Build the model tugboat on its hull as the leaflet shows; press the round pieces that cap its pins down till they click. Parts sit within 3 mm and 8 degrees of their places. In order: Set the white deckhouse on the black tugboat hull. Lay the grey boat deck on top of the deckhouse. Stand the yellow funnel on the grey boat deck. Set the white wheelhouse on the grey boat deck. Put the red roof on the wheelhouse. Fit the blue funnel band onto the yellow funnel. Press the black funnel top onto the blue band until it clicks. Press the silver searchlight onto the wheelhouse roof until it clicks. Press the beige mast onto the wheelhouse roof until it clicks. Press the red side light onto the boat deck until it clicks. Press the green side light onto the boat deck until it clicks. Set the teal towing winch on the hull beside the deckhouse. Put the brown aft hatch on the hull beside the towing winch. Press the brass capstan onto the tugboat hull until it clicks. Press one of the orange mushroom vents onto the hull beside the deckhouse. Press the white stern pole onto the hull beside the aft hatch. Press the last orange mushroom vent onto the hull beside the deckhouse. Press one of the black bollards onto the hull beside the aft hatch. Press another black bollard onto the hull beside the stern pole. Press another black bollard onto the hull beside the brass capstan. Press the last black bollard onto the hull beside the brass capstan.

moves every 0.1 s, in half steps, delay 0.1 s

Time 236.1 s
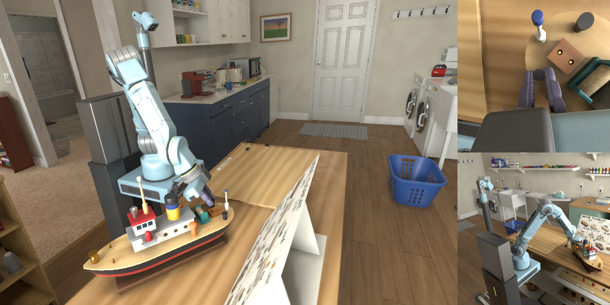C523 R481614422550586494483503401015e418509464

R501494501499500499500
hold
hold
R501494501500500500510
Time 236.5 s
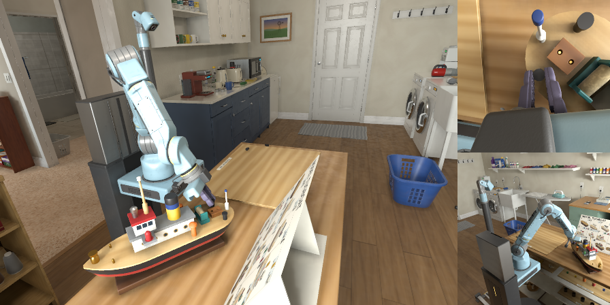C523 R481614422550586493483502401015e418508464

hold
hold
hold
hold
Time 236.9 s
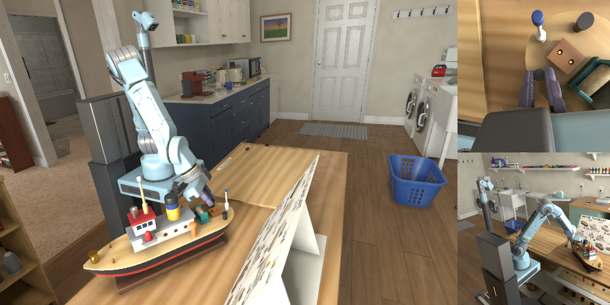C523 R481614422550586494483503402015e418508464

hold
R499500499
hold
R500500500
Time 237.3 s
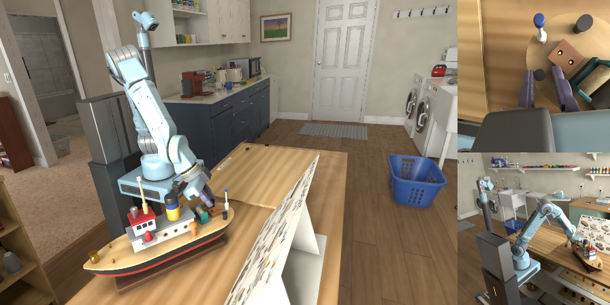C523 R481613422550586493483502401025e418508465

R497492503
R495480507
R498470518500504503500
R501468531501512507500
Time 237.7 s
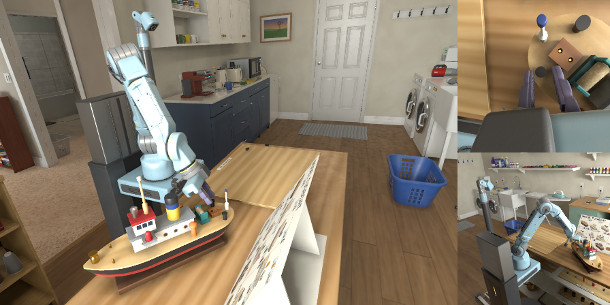C523 R480610423550586493482502402025e418507467

R507474550503518513500
R510480563505522517500e538470576
R516484569506526519500e531476571
R516488569507526517500e525482564
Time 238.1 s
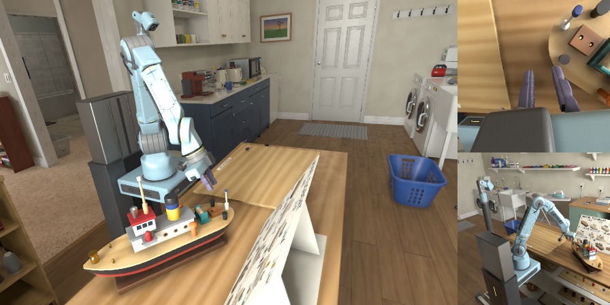C523 R482605434540591489468502405025e424500481

R516492569507526517500e522486555
R514496570507526517500e521488551
R516498572509528516500
R518498580513530518500
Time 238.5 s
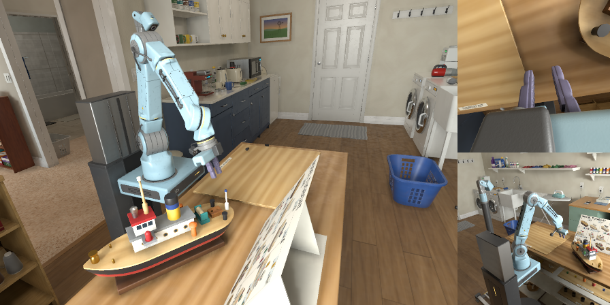C523 R485603449525596487450502413025e429497494

R519500588514532519508
R520500589514532519500
R520502586516532518500
R522504588517532517500
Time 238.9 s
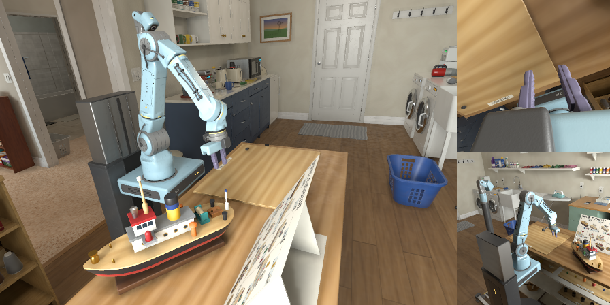C523 R489603468509599493431501427033e434496502

R522506591519532515500
R522506591520532514500
R520508589519532512500
R523510589521530511500
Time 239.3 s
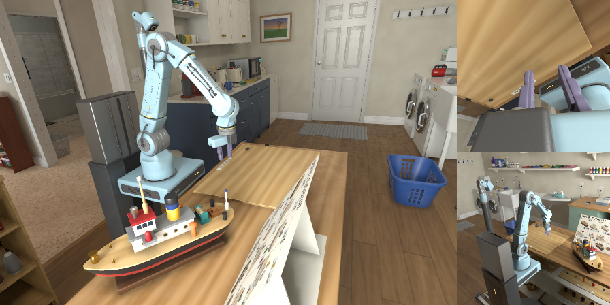C523 R494604487498600506415501447033e439497506

R524510591522530510500
R524510591524532508500
R524510591524532508500
R526512589522532507500
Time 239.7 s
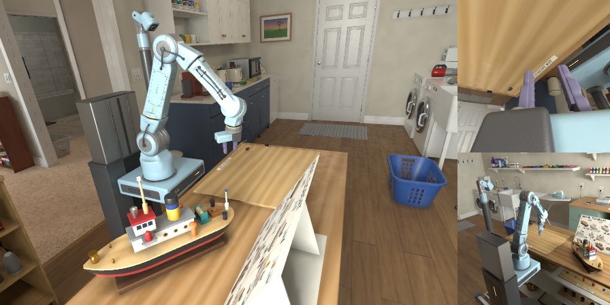C523 R500607509493597524404501472033e447499508

R526514589522530504500
R526514589524530503500
R526516589525532502500
R527518591524532500500
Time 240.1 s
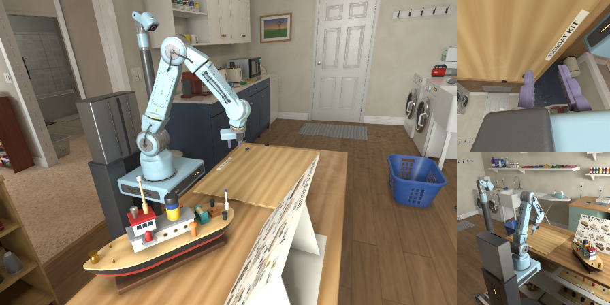C523 R505609526497592539400500492033e451501509

R527520591524532500500
R530520588524532497500
R529522584523530496500e538522482
R525522574520528496500e539526471
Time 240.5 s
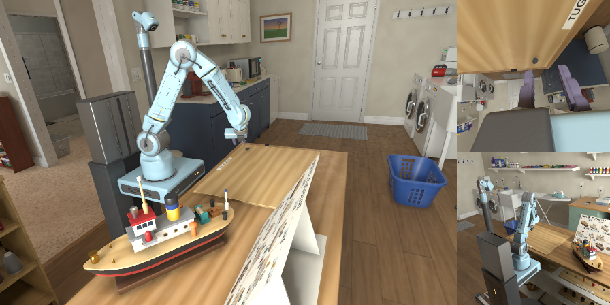C523 R511614546509584554401500516033e458504510

R522520561517524495500
R519518555516520494500
R517518546513518494500
R516518536509516495500e532526485
